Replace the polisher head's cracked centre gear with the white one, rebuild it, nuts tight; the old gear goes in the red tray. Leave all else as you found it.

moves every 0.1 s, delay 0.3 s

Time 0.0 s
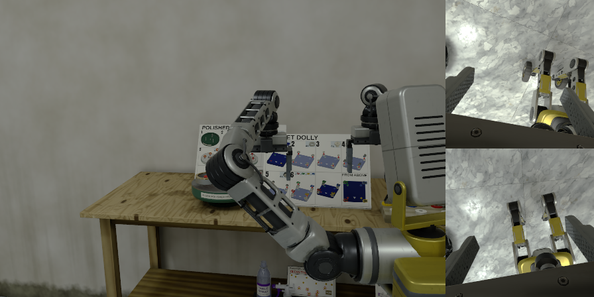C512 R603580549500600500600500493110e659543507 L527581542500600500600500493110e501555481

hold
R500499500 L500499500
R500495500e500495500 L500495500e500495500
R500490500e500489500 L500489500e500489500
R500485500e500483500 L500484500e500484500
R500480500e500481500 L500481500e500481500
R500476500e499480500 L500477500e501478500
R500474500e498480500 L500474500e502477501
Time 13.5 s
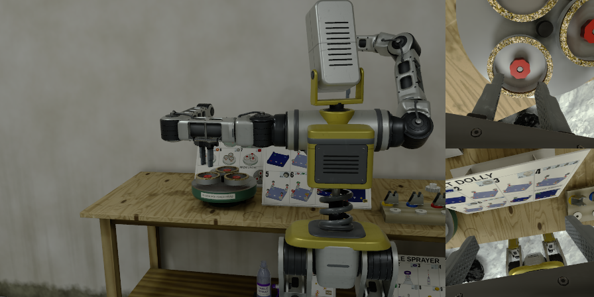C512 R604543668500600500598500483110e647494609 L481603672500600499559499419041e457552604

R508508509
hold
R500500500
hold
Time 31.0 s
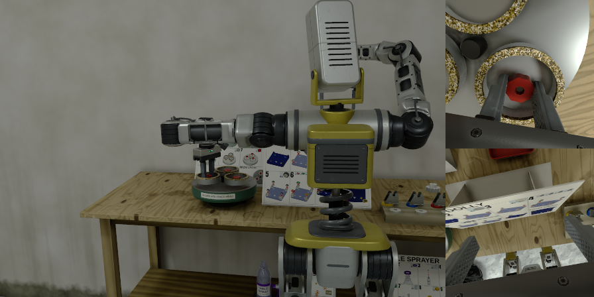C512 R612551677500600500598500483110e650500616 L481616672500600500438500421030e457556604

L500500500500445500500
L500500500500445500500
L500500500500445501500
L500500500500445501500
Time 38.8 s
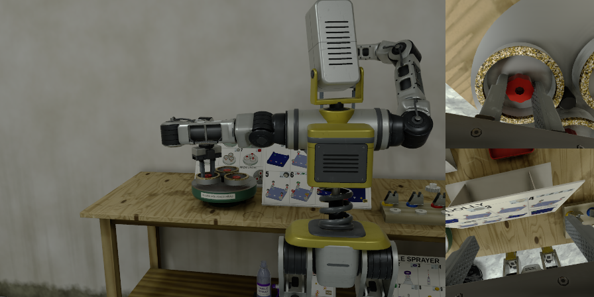C512 R612551677500600500598500483110e650500616 L481616672500600500585500553031e457557604

L501497500500448500500
L501497500500448500500
L501496500500448500500
L501496500500451500500
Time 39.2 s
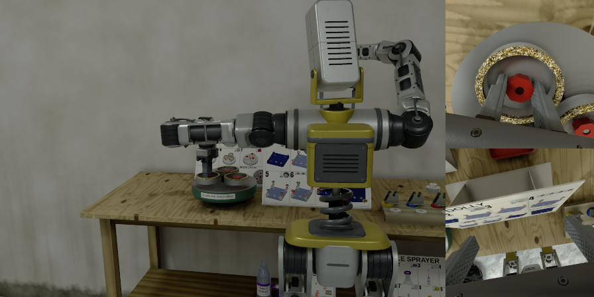C512 R612551677500600500598500483110e650500616 L481616672500600500523500597031e457557604

L501496500500466500500
L500500500500482500500
L500501500500493500500
hold
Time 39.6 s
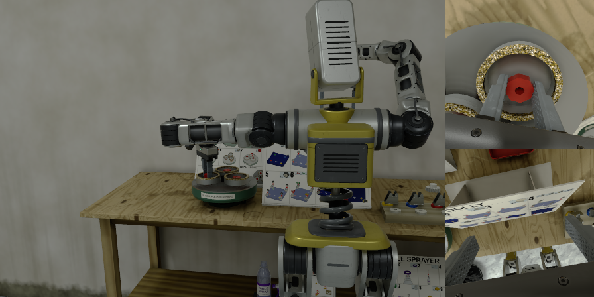C512 R612551677500600500598500483110e650500616 L481615672500600500457500590031e457557604

hold
L500495500
L501489500
L504484499500501500500
L509482497499502500500
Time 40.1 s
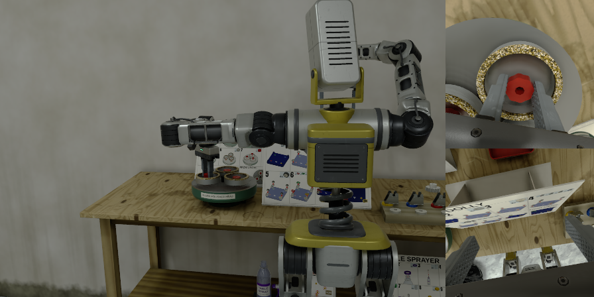C512 R612551677500600500598500483110e650500616 L481615672500600500443500582031e457557604

L520485494499506500500
L532491491500509500500
L541496488500512500500
L547499486500513500500e505510513
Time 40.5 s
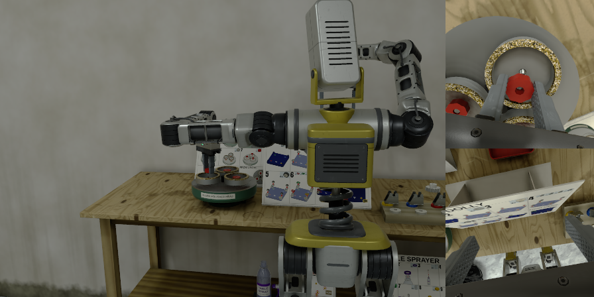C512 R612551677500600500598500483110e650500616 L483608671500600500444500583031e457556604

L549500485500514499500
L550500485499514499500
L549500485499514500500
L549501486500514500500
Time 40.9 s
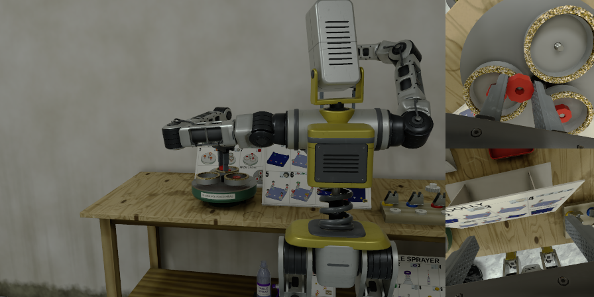C512 R612551677500600500598500483110e650500616 L500606666499600500459499591031e459560608

L549504486500514499500
L549508486500513499500e524516529
L548512486500513500500e525512529
L547515486500514500500e527510529
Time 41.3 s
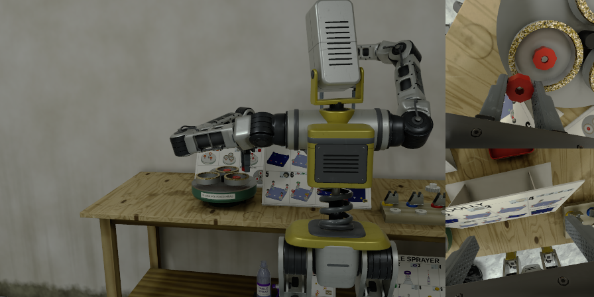C512 R612551677500600500598500483110e650500616 L522606659500600500480500598031e465569618

L546516486499514500500e532513528
L546516486500514499500e536518524
L547516486500514499500e539519522
L547516486500514500500e542516521
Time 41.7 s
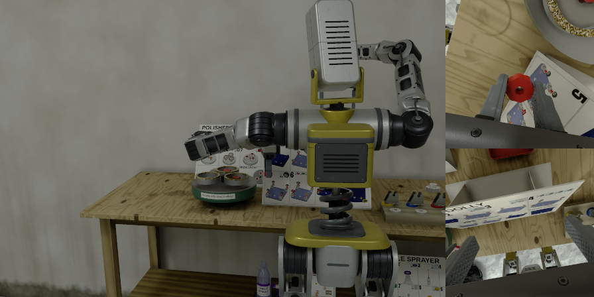C512 R612551677500600500598500483110e650500616 L543611653499600500500500600031e477575631

L547516486500514500500
L547516486500514499500
L546516486500514499500
L546516486500514499500
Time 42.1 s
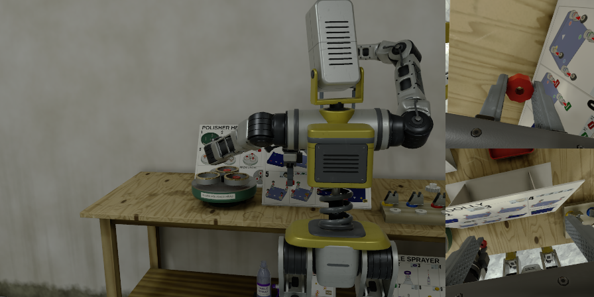C512 R612551677500600500598500483110e650500616 L561617647500600500519500598031e494583642

L547516486500513499500
L547516485500513500500
L547516485500514500500
L546516486500514499500e544501499
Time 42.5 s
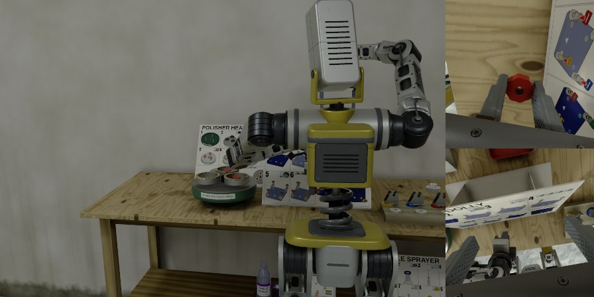C512 R612551677500600500598500483110e650500616 L584626640500600500542500591031e514589646

L544516487500513499500
L540517489500512499500
L529518492500509499500
L517517495500505499500
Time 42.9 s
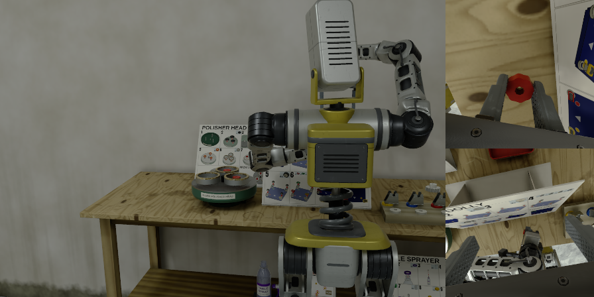C512 R612551677500600500598500483110e650500616 L604633633499600500560501580031e535591646

L508512498
L502507499
L500504500500500500500
hold
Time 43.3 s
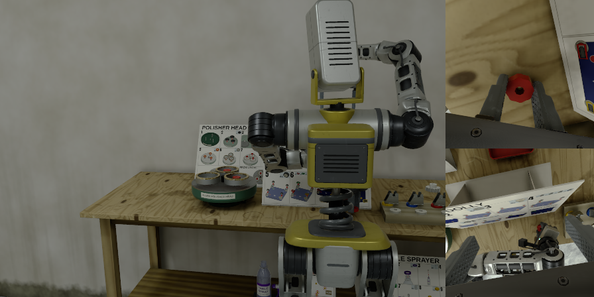C512 R612551677500600500598500483110e650500616 L617640630499600500570500572031e547593643

hold
L499500500500500500510
hold
L500500500
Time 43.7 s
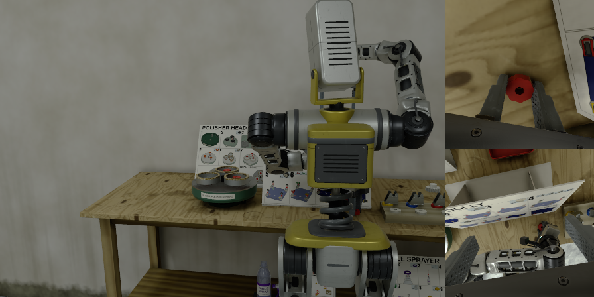C512 R612551677500600500598500483110e650500616 L618642629500600500571500571031e547593642

hold
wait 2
L500493500500501500500
L499484501500502500500
L493478503500505500500
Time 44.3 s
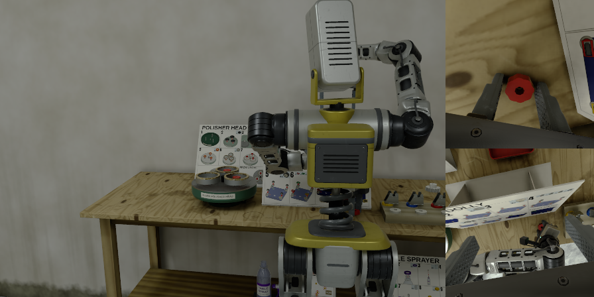C512 R612551677500600500598500483110e650500616 L618642629500600500571500571041e547593642

L485477505500508500500
L475480508500513500500
L467484511500517500500e468487513
L462487512500518500500e462484513
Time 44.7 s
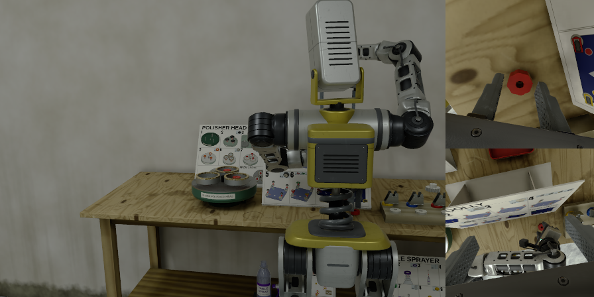C512 R612551677500600500598500483110e650500616 L617636630500600500573500568041e547591644

L461488513500519501500e460476514
L461488513500519501500e460477510
L461488513499518501500e459481505
L461488512499518500500
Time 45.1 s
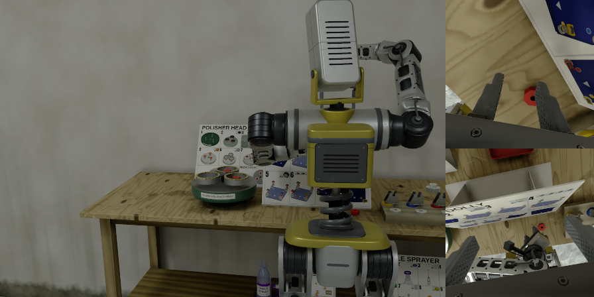C512 R612551677500600500598500483110e650500616 L603629634501600500587499549041e533586649

L460488513500519500500
L460489513500519501500
L461489513500519501500
L462488512500519500500
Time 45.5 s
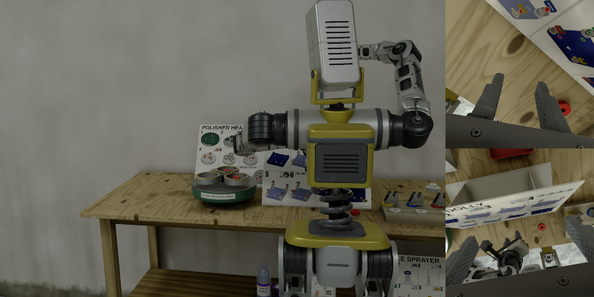C512 R612551677500600500598500483110e650500616 L586623640500600500597500523041e515577652

L461488512500518500500
L461488513500518501500
L461488513500519501500
L461488513500519501500
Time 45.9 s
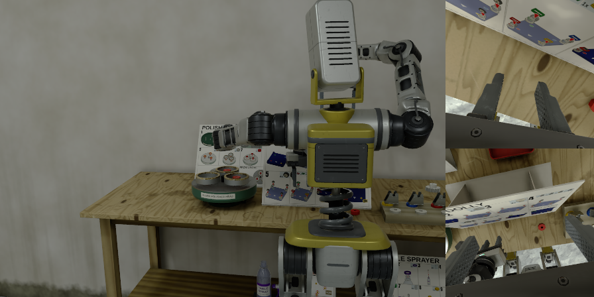C512 R612551677500600500598500483110e650500616 L569618646501600500600499493041e497571648

L460488513500519501500
L461488513500519500500
L461489513499519500500
L460490513500519501500
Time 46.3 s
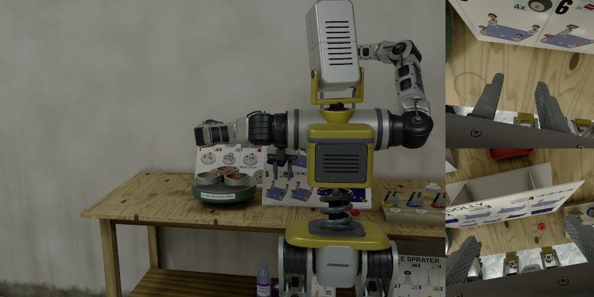C512 R612551677500600500598500483110e650500616 L552613652500600500594500466041e481565639

L460490513500519501500
L460492512500519500500
L460494513500519500500
L463498512500518500500
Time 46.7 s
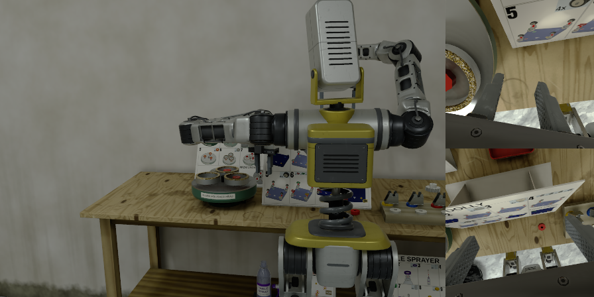C512 R612551677500600500598500483110e650500616 L534608658500600500581500441041e469560627

L467501511500517501500
L476505507500515501500
L486508504500511500500
L494506502500506500500
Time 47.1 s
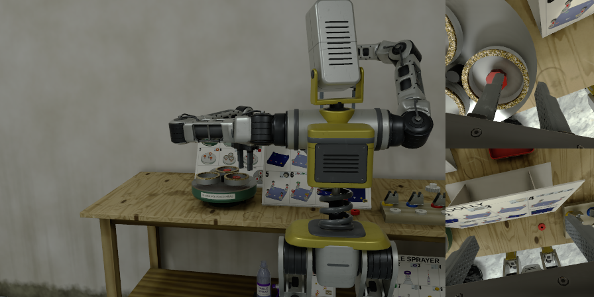C512 R612551677500600500598500483110e650500616 L517605663501600500561499421041e462557616

hold
hold
hold
hold
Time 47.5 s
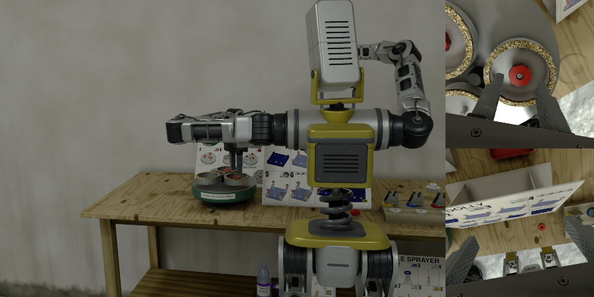C512 R612551677500600500598500483110e650500616 L510608665500600500547499412041e460556613

L500503500500503500500
L500506500500506500500
L500510500500509500500
L501512500501512500500
L501513500501513500500
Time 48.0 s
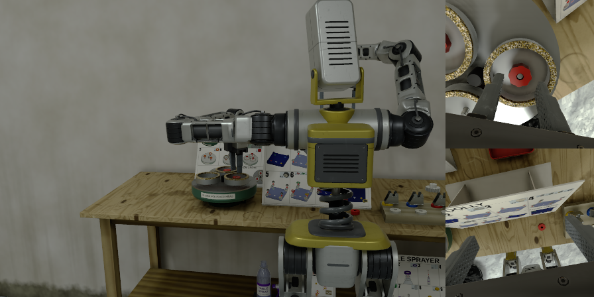C512 R612551677500600500598500483110e650500616 L510608665500600500545500411041e460556613

L500513500500512500500
L500511500500510500500
L500508500500507500500
L500504500500504500500
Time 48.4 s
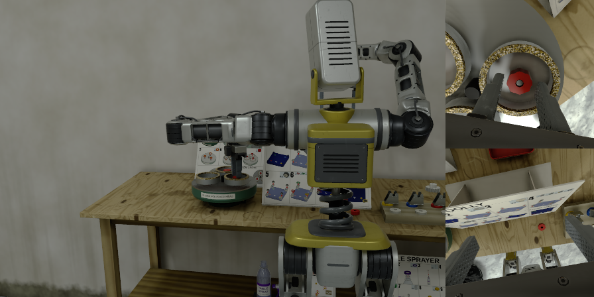C512 R612551677500600500598500483110e650500616 L510613665500600500529500404041e460557613

hold
hold
L500500500500500500460
hold
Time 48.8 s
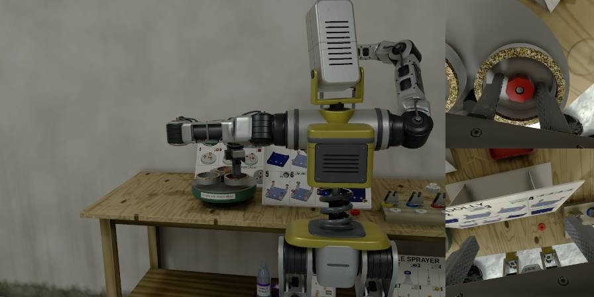C512 R612551677500600500598500483110e650500616 L510617665500600500518500402041e461558613

hold
hold
hold
hold
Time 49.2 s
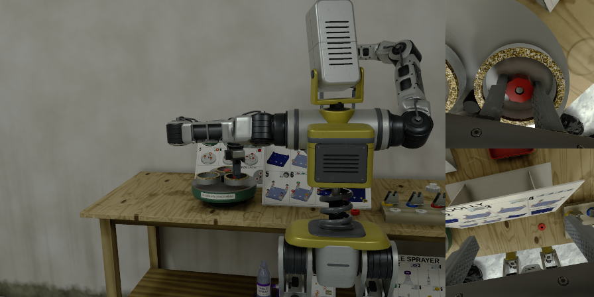C512 R612551677500600500598500483110e650500616 L510617665500600500518500402030e461558613

L500500500500479500500
L500500500500458500500
L500500500500450500500
L500500500500450500500
L500500499500450500500
L500500499500450500500
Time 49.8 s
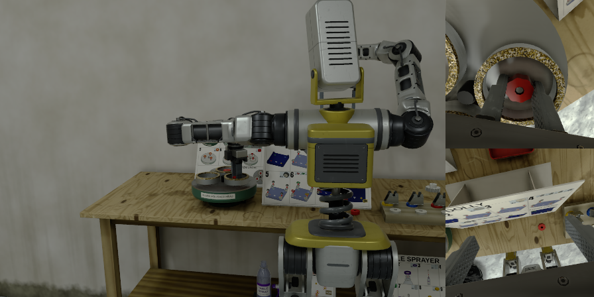C512 R612551677500600500598500483110e650500616 L510617665500600500547500412030e461558613

L500500499500450500500e500498500
L500500499500451501500
L500500499500451501500
L500500499500450500500
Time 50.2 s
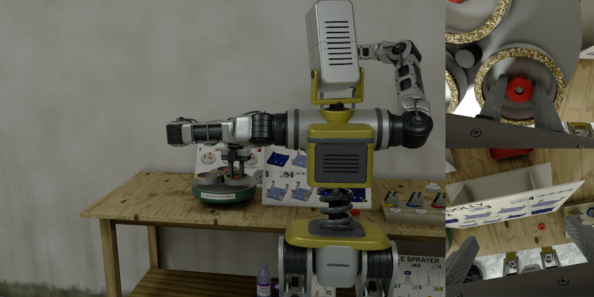C512 R612551677500600500598500483110e650500616 L510617666500600500595500469030e461558613

L501500499500450500500
L501500499500450500500
L501500499500450500500
L501500499500450500500
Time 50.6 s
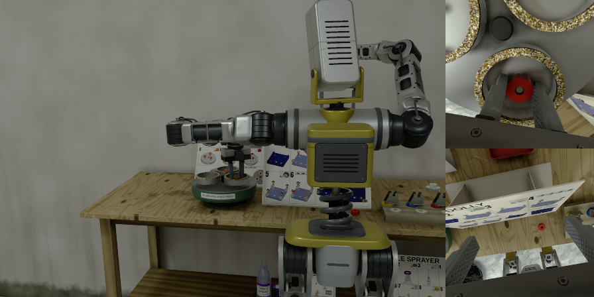C512 R612551677500600500598500483110e650499616 L510617666500600500591500542030e460558613

L501500499500450500500e500497501
L501500500500451500500
L501500500500451500500
L501500500500453500500
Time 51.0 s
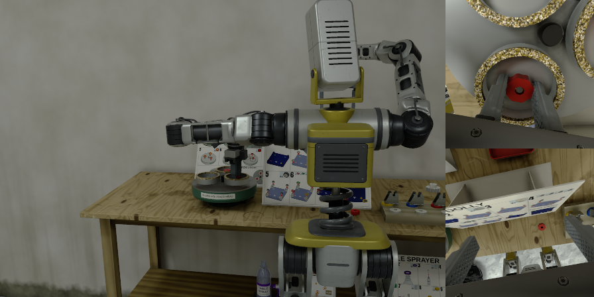C512 R612551677500600500598500483110e650499616 L510617665500600500545500589030e460559612

L501500500500466500500
L501500500500482500510
L501500500500493500500
hold
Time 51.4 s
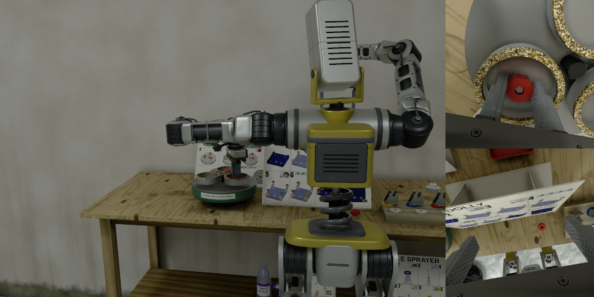C512 R612551677500600500598500483110e650500616 L510617665500600500465500594030e460558613

hold
hold
hold
L500500500500523500500
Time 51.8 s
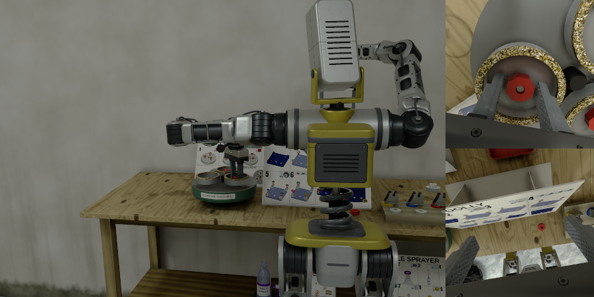C512 R612551677500600500598500483110e650500616 L510617665500600500450500586040e461558613

L500500500500546500500
L500500500500554500500
L500500500500555500500
L500500500499555500500
L500500500499555500500
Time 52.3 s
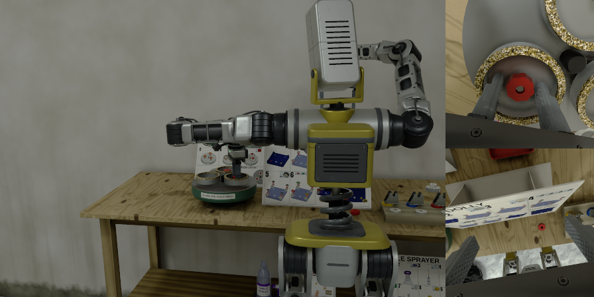C512 R612551677500600500598500483110e650499616 L510617665500600500492500600040e461558613

L500500500500555500500
L500500500500555500500e499496500
L500500500500555500500
L500499501500555500500
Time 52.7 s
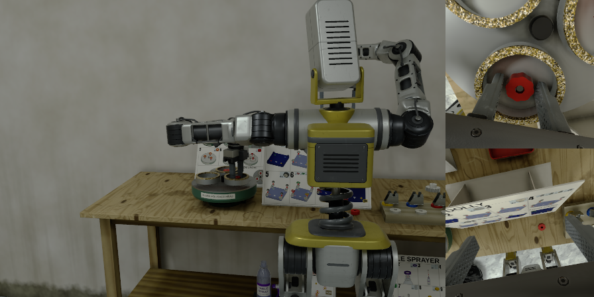C512 R612551677500600500598500483110e650500616 L510617665500600500568500573040e461559613

L500500500500555500500
L500500500500555500500
L500500500500555500500
L500500500500555500500
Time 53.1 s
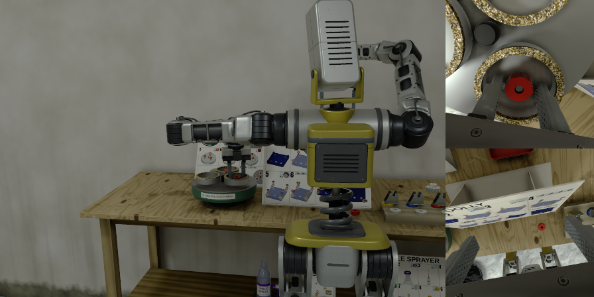C512 R612551677500600500598500483110e650500616 L510616665500600500600500509040e461558613

L500500500500555500500
L500500500500555500500
L500500500500555500500
L500500500500555500500
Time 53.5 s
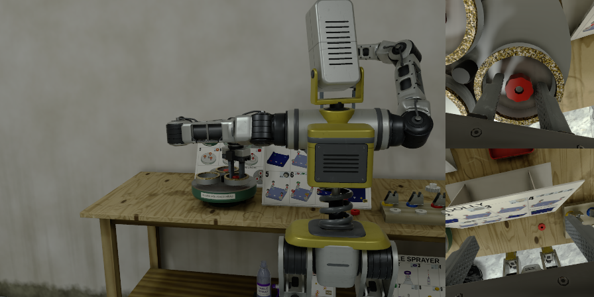C512 R612551677500600500598500483110e650500616 L510616665500600500566500425040e461558613

L500500500500555501500
L500500500500555501500e500498501
L500500500500555500500
L500500500500555499500
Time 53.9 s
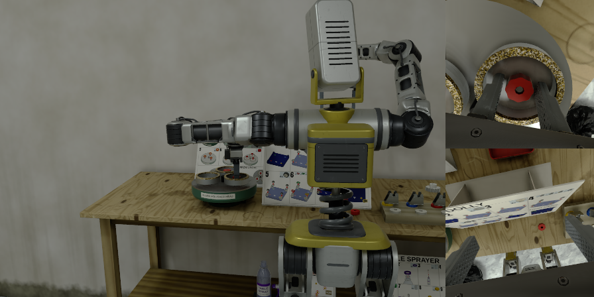C512 R612551677500600500598500483110e650500616 L510616665500600500489500401040e461558613

L500500500500555500500
L499500500500554500500
L500500500500555500500
L500500500500552500500
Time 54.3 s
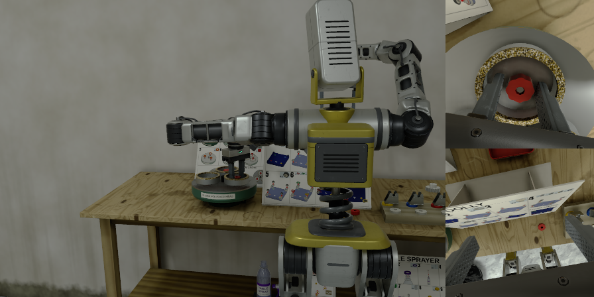C512 R612551677500600500598500483110e650499616 L510617665500600500419500442040e461558613

L500500500500536500500
L500500500500519500500
hold
hold
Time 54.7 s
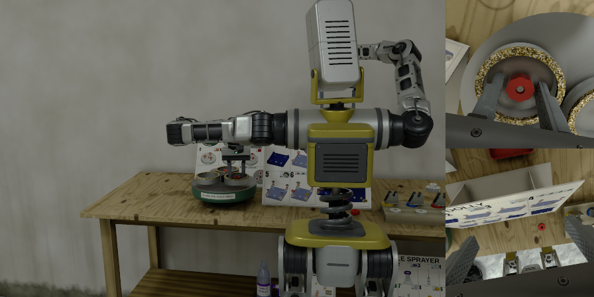C512 R612551677500600500598500483110e650499616 L510617665500600500401500515040e461558613

L500500500500500500500
L500500500500500500460
hold
hold
hold
